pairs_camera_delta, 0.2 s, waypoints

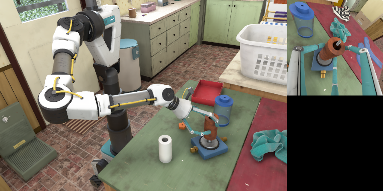R 295 130 885, 83 47 29, -2 55 -83, 52, tips 0 -45 199, 19 15 198, -26 13 198. Camera 771, -7 -83 -56

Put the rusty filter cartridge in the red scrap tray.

position x=-4 y=-43 z=-28 rotation rx=+0.6 ry=-0.2 rz=+0.3 grip=-15 thumb thumb_x=+0 thumb_y=+26 thumb_z=-5 index index_x=-9 index_y=-19 index_z=-5 middle middle_x=+13 middle_y=-19 middle_z=-6
